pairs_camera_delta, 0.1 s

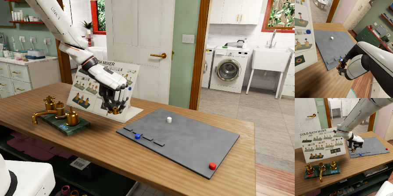R -131 45 797, -1 93 36, 100 3 -6, 9, tips 22 44 176, 22 84 178, 10 64 89, -15 61 79, -31 60 72. Base. Camera 464, 2 -93 -36

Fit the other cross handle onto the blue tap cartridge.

position x=-50 y=-10 z=+15 rotation rx=+0.3 ry=-2.5 rz=-0.1 grip=-9 thumb thumb_x=+1 thumb_y=+14 thumb_z=-4 index index_x=+2 index_y=-14 index_z=-4 middle middle_x=-1 middle_y=-1 middle_z=+0 ring ring_x=+0 ring_y=+0 ring_z=+0 little little_x=+1 little_y=+0 little_z=+1 | base forward=+0 left=+0 turn_left=+0.0
